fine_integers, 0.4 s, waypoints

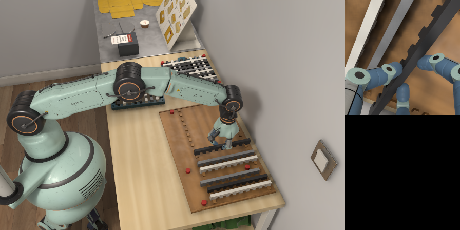R -594 -393 63, 0 0 -100, 73 -68 0, 27, tips 0 -9 146, 24 15 146, -24 15 147. Base. Camera -852 399 1073, 37 -59 -72, -85 -53 0
-59435,-39347,6335,-28807,-12507,45,2734,0,-859,14574,2389,1466,14614,-2418,1488,14679,0,0,0

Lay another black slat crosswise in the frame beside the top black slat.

-44356,-43776,8667,-28910,-12251,129,1243,0,51,14080,2003,832,14406,-2058,822,14503,8,-16,6
